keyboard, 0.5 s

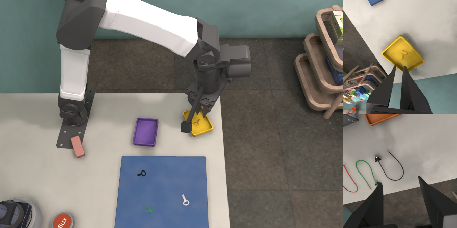R -8 661 -161, 1 100 -2, 12 2 99, 75. L 61 736 444, 12 98 13, -84 2 54, 16. Camera 779, -2 86 51, 100 3 0

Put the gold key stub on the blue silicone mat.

L> a6 f15 i1 q1
